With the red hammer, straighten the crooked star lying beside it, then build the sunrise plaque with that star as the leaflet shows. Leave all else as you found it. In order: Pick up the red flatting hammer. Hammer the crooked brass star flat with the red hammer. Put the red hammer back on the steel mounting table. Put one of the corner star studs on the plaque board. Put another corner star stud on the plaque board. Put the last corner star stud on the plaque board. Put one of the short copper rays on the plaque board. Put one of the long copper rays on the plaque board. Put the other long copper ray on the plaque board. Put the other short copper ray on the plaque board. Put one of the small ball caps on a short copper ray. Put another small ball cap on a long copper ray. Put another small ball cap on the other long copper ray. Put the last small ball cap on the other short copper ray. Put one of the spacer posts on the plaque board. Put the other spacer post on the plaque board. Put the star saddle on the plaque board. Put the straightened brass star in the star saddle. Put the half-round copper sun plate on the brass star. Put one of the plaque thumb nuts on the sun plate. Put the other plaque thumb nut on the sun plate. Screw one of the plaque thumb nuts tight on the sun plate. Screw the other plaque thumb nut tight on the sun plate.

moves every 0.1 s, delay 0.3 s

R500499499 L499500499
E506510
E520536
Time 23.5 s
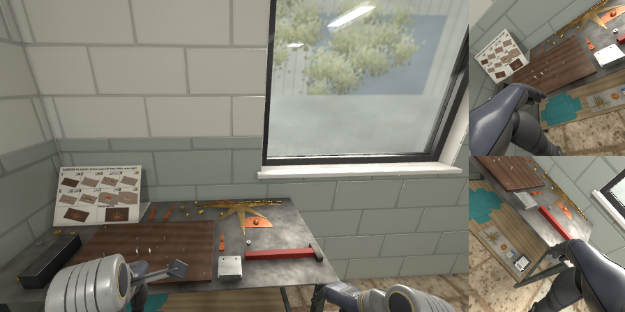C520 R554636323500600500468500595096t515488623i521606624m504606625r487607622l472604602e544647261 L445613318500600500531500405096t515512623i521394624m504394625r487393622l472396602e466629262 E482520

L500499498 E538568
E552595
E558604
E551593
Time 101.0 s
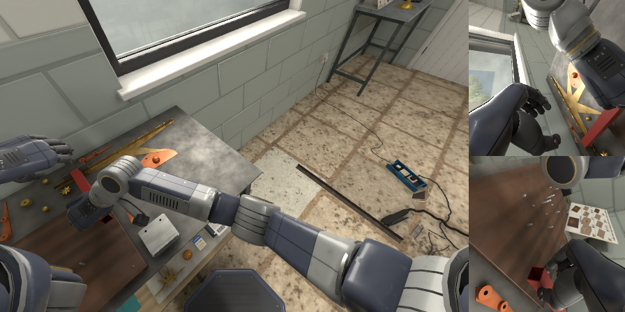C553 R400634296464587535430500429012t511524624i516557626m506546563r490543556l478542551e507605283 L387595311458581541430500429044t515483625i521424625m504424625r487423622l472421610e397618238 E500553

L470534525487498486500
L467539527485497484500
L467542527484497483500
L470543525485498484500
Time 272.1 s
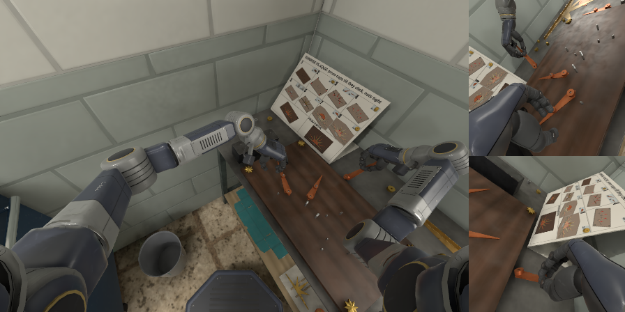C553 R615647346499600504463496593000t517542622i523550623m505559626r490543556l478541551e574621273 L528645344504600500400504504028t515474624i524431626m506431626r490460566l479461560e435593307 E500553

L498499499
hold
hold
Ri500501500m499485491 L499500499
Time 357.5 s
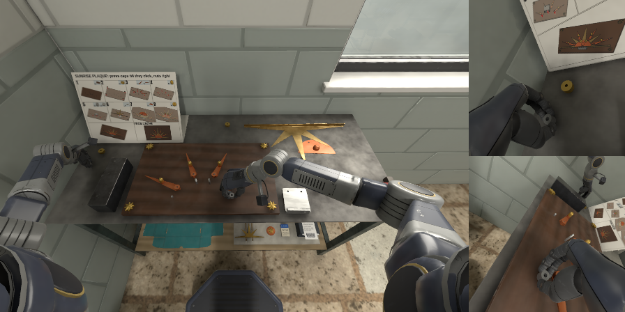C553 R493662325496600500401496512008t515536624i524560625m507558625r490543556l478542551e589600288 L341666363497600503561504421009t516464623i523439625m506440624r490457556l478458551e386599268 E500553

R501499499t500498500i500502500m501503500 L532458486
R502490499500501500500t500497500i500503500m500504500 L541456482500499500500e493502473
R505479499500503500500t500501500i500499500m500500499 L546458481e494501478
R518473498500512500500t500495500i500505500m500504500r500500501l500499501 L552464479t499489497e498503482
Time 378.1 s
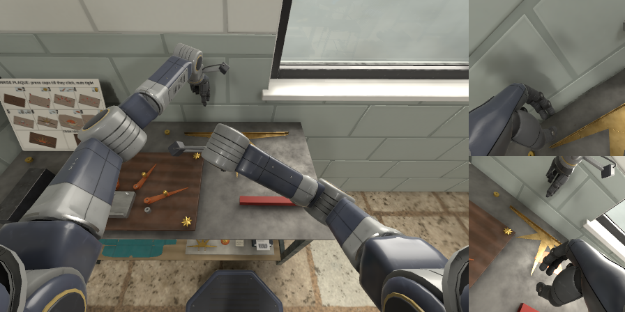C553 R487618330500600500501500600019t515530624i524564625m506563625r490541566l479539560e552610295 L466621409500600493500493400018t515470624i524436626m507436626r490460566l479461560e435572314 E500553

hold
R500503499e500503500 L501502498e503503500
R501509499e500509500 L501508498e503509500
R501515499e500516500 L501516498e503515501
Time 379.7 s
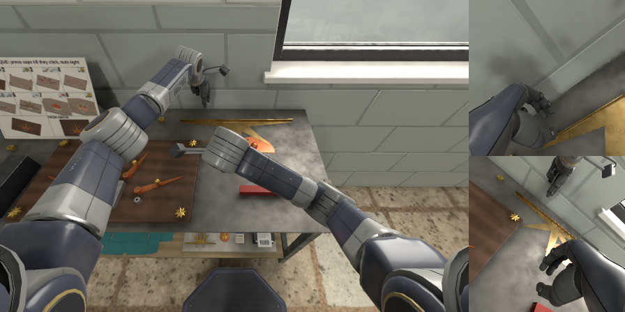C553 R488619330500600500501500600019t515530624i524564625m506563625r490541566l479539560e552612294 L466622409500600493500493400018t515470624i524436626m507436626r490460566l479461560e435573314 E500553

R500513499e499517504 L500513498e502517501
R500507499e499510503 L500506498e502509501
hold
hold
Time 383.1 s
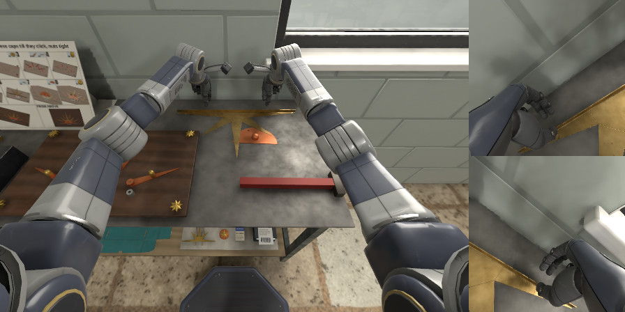C553 R527621409500600494500506600019t515530624i524564625m506563625r490541566l479539560e553579312 L467621409500600493500493400018t515470624i524436626m507436626r490460566l479461560e435571314 E500553

hold
R500506498499499500500 L500506497
R500513497498499500500 L500514495499500500500
R500518497498499500500 L500519495498500500500
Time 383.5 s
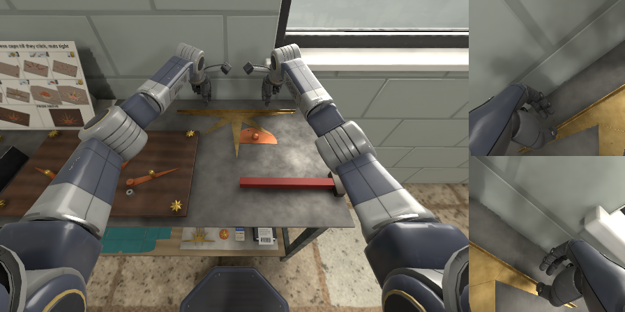C553 R527621409500600494500506600019t515530624i524564625m506563625r490541566l479539560e553580312 L467621409500600493500493400018t515470624i524436626m507436626r490460566l479461560e435571314 E500553

R500520498498499500500 L500520496
R500518498 L500517497
R500512498 L500513498
R500506497 L500506498
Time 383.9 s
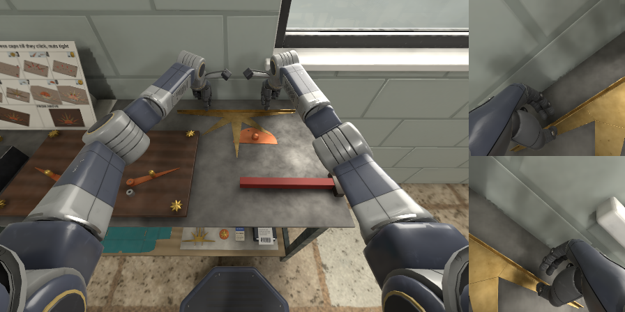C553 R527628408500600490498510600019t515530624i524564625m506563625r490541566l479539560e551580312 L467628408500600491500491400018t515470624i524436626m507436626r490460566l479461560e435575313 E500553

hold
hold
Rt500504500i500496500m500496500 Lt500496500i500505500m500505500
Rt500505500i500495500m500495500 Lt500495500i500506500m500506500
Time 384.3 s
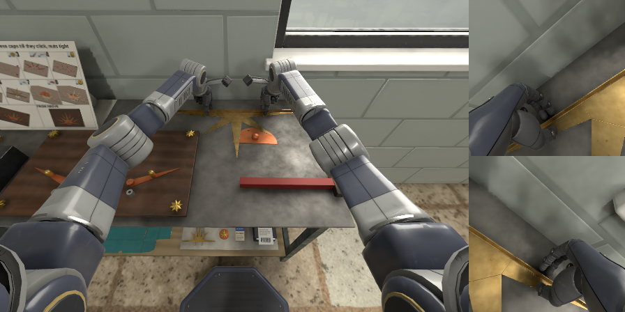C553 R527632408500600490498510600019t515530624i524564625m506563625r490541566l479539560e551582312 L467632408500600492500492400018t515470624i524436626m507436626r490460566l479461560e436576313 E500553

Ri500495500m500495500 Li500507499m500506499
Rt500504500i500494500m500495500 Lt500496500i500507499m500506499
Rt500504500i500495500m500495500 Lt500496500i500506500m500505500
Rt500504500i500494500m500495500 Lt500496500i500501500m500504500
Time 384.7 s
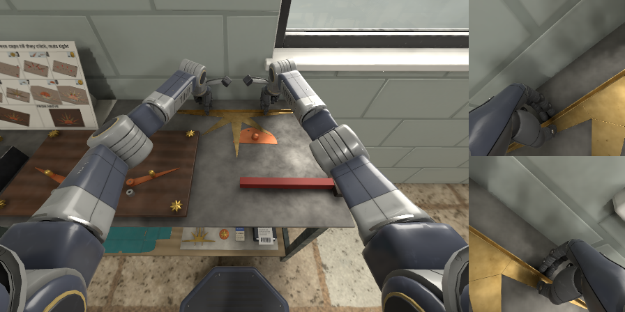C553 R527632408500600490498510600010t515534624i524559626m506559625r490541566l479539560e551582312 L467632408500600491500491400009t515466624i524442626m507442625r490460566l479461560e436576313 E500553

Rt500504500i500494500m500494500 Lt500496500i499498500m500499500
Rt500504500 Lt500496500
Rt500504500i499498499m500499499 Lt500495500
R500500498t501512496i498492497m499494496r500500499l500500499 Lt501489496i499507498m499507498r500500499l500500499
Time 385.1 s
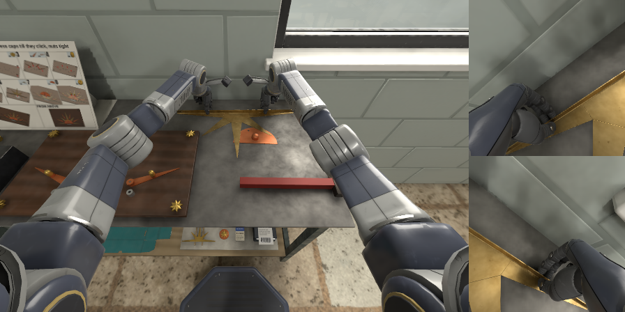C553 R527632408500600490498510600000t515538624i524553626m507553626r490541566l479539560e551582312 L467632408500600491500491400001t515462624i524445625m507446625r490460566l479461560e436576313 E500553

Rt503523489i496487494m498488493r500500497l500500497 Lt503478489i498513495m499513494r500500497l501500497
Rt504533482i495483492m498484491l501500497 Lt504470483i497517493m498517491
Ri496485492m499487492r500500497 Li497514494r500500497l501499497
Rt505534483i496485493m500487493r500500497l501501498 Lr500500497l501500497
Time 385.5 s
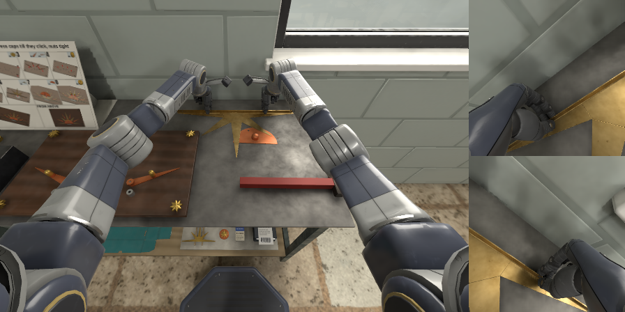C553 R527632408500600490498510600000t515539625i524550625m505550625r490541565l478539559e551582312 L467632408500600491500491400000t515458624i524446625m506446625r490460565l479461559e436576313 E500553

Rl501500498 Lm496514492l500500498
Ri498484493r500500497l500500498 Lr500500497l500500498
Rt504533483i498483492l500500498
Rr500501497l500500498 Li496514494m499515492r500499497l500499498
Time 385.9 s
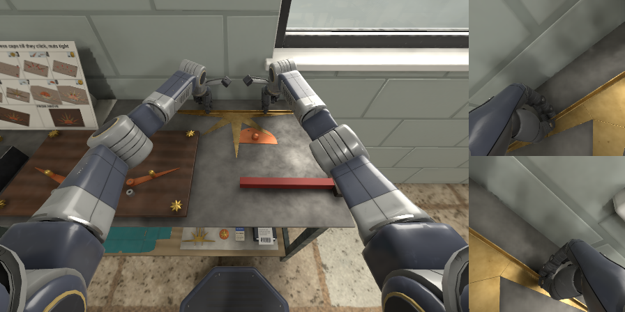C553 R527632408500600490498510600000t515540624i521550625m507550625r490540561l479540556e551582312 L467632408500600491500491400000t516458623i524447625m508447624r490460561l479461555e436577313 E500553

hold
R500498498i496484493r500501498l500501498 L500498498
R500492498 L500491498499500500500r500499498l500499498
R500484498 L500484498
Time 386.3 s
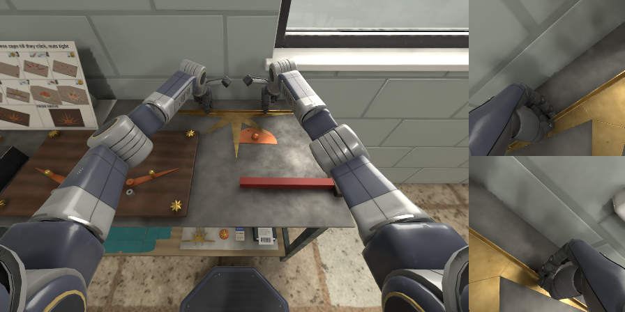C553 R527632408500600490498510600000t515539624i523550626m507550625r490541558l479540553e551582312 L467632408500600491500491400000t515458623i525448625m506447625r490459558l479460553e436577313 E500553

R500479497499500500500i494486493r500501499l500501499 L501479497499500499500
R499478496 L500478496i495514493r500499499
R499478494498500501500 L500478495498500500500
R500478493497500501500t503534482i495485493r499501499 L500478493497500500500
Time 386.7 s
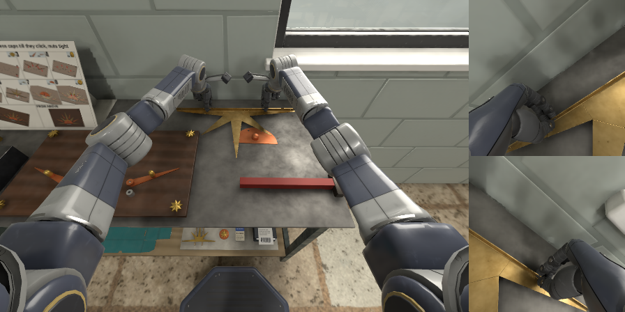C553 R527627408501599490499510599000t516539624i525549625m507549625r490542557l478541552e551580312 L467627407500600490501490400000t515458623i525448625m506447625r490458556l478459551e436574313 E500553

R501479490495500500500 L501478490495500500500
R501478488494500500500 L500479488494500500500
R501480484493500500500 L500480484493500500500
R501483481493500500500 L499483481493500500500
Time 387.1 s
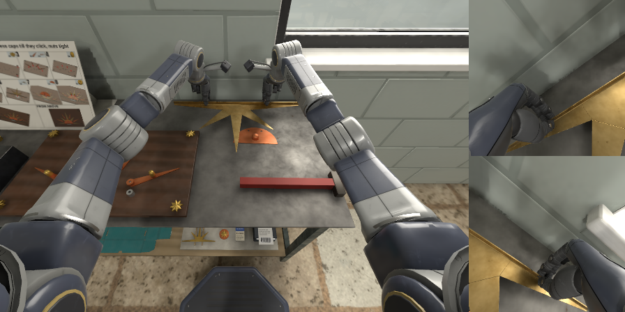C553 R527618406500599485499515599000t515539624i522550626m507550625r490543556l478542551e552576313 L467618405501599486500486401000t514458623i521448625m506447625r490458556l478459551e435570314 E500553

R501486479493500500500e505494501 L499486479493500500500
R500489477493500500500e506497501 L499489478493500500500
R501491478493500500500e505499500 L500491478494499500500e493496500
R501494481494500500500 L500493481495499500500
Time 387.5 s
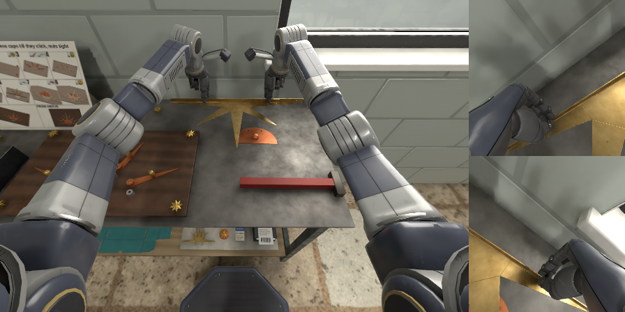C553 R527611398500597476498524597000t515539624i522550626m507550625r490543556l478542551e554574314 L467611398501597476500476403000t514458623i521448625m506447625r490458556l478459551e433567314 E500553

R500496488 L499495489497500500500
L499498495498500500500
L500499498
hold
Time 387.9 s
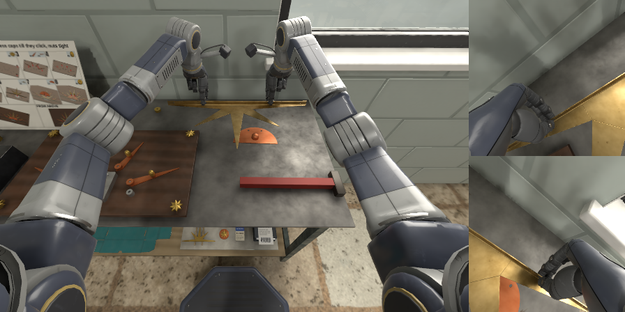C553 R527608391500595469498531595000t515539624i522550626m507550625r490543556l478542551e557575313 L467608391501595470500470405000t514458623i521448625m506447625r490458556l478459551e429567313 E500553

hold
R500497498503500499500 L499498498503500500500
R500496497506501499500 L499497497506500500500
R500496496508501500500 L499497496509500500500
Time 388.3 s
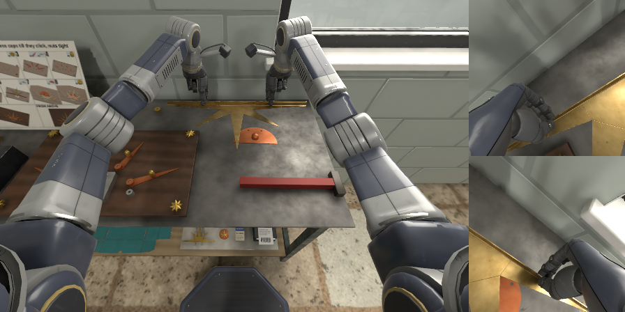C553 R527608391500595469498531595000t515539624i522550626m507550625r490543556l478542551e556575313 L467608390501595469501469405000t514458623i521448625m506447625r490458556l478459551e429566313 E500553

R501496496509500500500 L500497496510500499500
R501496496508500499500t502534482 L500497496508500499500
R500496496506500499500 L499498497506500499500
R500497497503500500500
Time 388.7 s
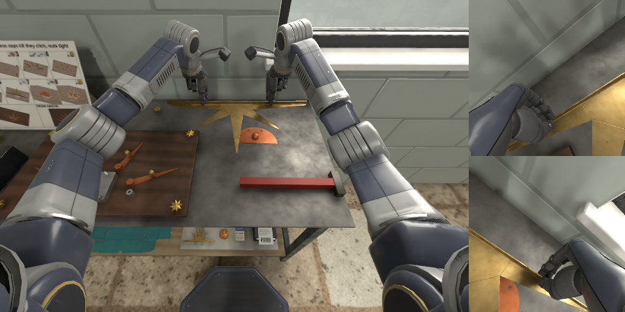C553 R527607391501598480499520598000t515539624i522550626m507550625r490543556l478542551e561581311 L467607390501598481500481402000t514458623i521448625m506447625r490458556l478459551e422571311 E500553

hold
R501499499 Lt504471485i499513494m499515491
hold
L500498498
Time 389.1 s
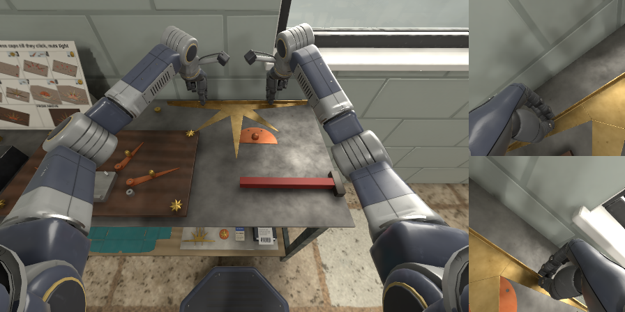C553 R527606390501599486499514599000t515539624i522550626m507550625r490543556l478542551e563584309 L467607390502599486500486401000t514458623i521448625m506447625r490458556l478459551e419573310 E500553

B500499508
B500498521
B499496535
B499494548
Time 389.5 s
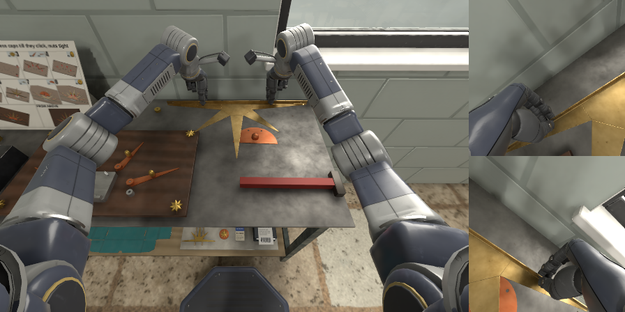C553 R527606390501599486499514599000t515539624i522550626m507550625r490543556l478542551e563584309 L467607390502599486500486401000t514458623i521448625m504448624r490458556l478459551e419573310 E500553

Ri498486494 B499493559
B499492566
B499492570
Rt501534482i495491496 B499492572
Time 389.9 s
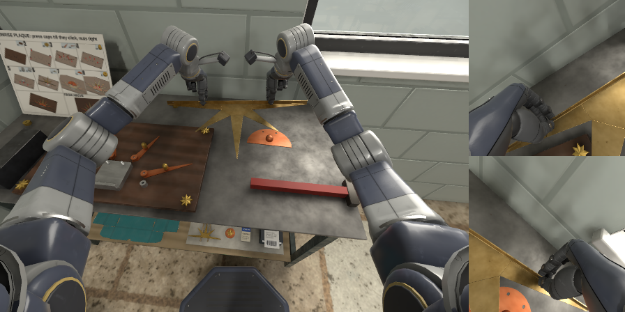C553 R527606390501599486499515599000t515539624i523550626m507550625r490543556l478542551e563584309 L467607390502599486500486401000t514458623i521448625m504448624r490458556l478459551e419573310 E500553

B499492570
Lt503471485m501515491 B499492565
Ri495488495 B499493556
B499495546
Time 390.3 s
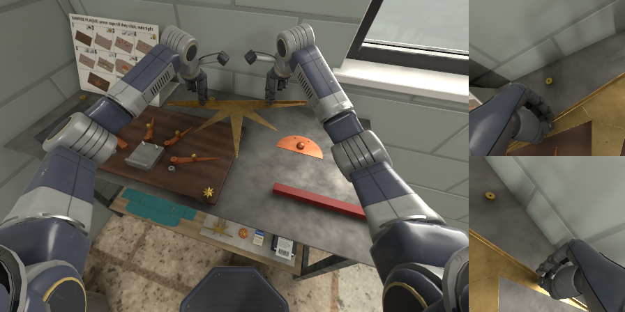C553 R527606390501599485499515599000t515540624i525551626m507550625r490543556l478542551e563583309 L467607390502599486500486401000t514458623i521448625m504448624r490458556l478459551e419573310 E500553

B499497533
Ri496486494 B500498518
L500499499500500501500
hold
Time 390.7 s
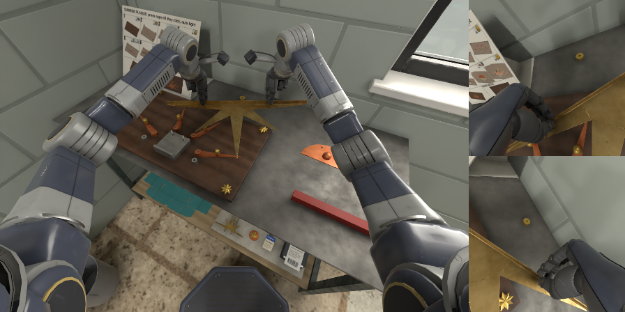C553 R527606390501599485499515599000t515540624i524551626m507550625r490543556l478542551e563583310 L467607390502599486500486401000t514458623i521448625m505448624r490458556l478459551e419573310 E500553

hold
hold
hold
R509498498500494500500 L509499487500494500500
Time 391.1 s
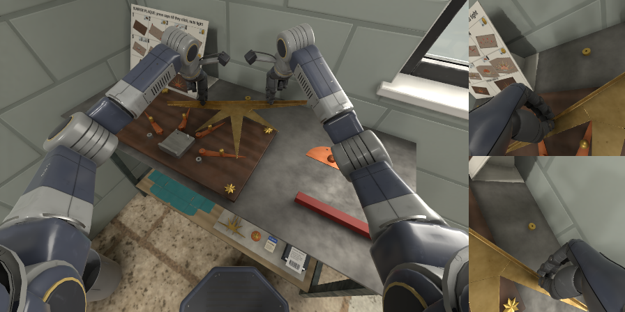C553 R527606390501599485499515599000t515540624i524551626m507550625r490543556l478542551e563583309 L467607390501599486500486401000t514458623i521448625m505448624r490458556l478459551e419573310 E500553

R518498498500489500500 L519499475500489500500
R523498498499487500500 L526499469499486500500
R522498498499485500500 L527499468499485500500
R520498498500485500500 L527499468499486500500
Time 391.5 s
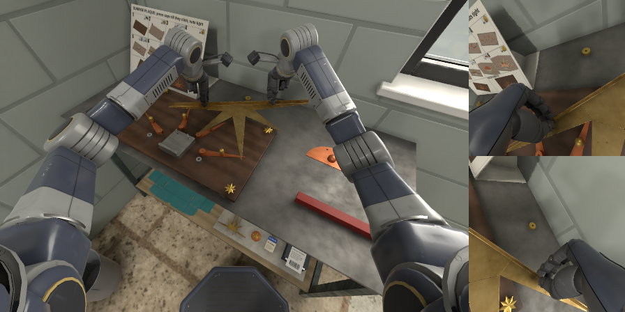C553 R531606390503599486491515599000t515540624i524551626m507550625r490543556l478542551e566584308 L471607385503599486508486401000t514458623i521448625m505448624r490458556l478459551e420574310 E500553

R519499497500486499500 L527499469499486499500e516501504
R519499496499486499500 L528499468499486499500e520500505
R518498496499485500500t503534482i496487495m498487493 L529499468499486500500e524501505
R518498495499485500500 L530499468499485500500e528500505
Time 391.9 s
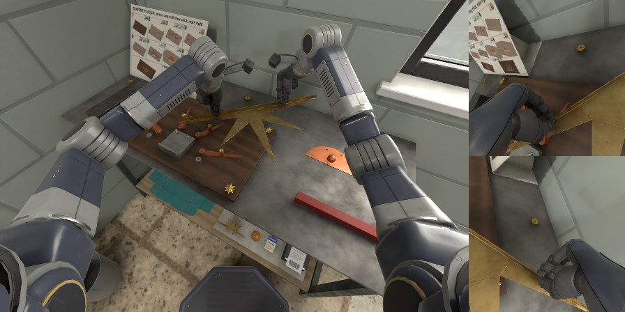C553 R540606390507599486470515594000t515540624i524551626m507550625r490543556l478542551e571584307 L483607372507599487529485405000t514458623i521448625m505448624r490458556l478459551e424576311 E500553

R517498494499486499500 L531499468498485499500e530500504
R516498494499486499500m500489494 L532499469498486499500
R515499494499486500500 L532499469499486500500e532496502
R514499493499486500500 L532499470499486500500t502472486e530485503
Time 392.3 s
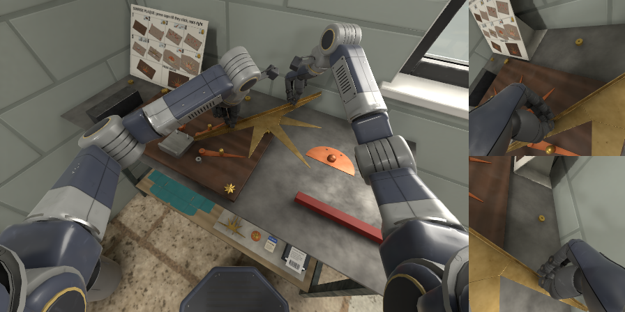C553 R548606388510599486450517585000t515540624i524550626m504550625r490543556l478542551e574583306 L497607358510599488549484414000t514458623i521448625m505448624r490458556l478459551e435576313 E500553

R514498492500485499500m503490495 L533499470499485499500e530477503
R513498491500485499500 L534499470499485499500e532474501
R512499490499486499500 L534499470499486499500e534475498
R512502489499486499500t502534481i496487494m498487493 L535501471499486499500e537476495
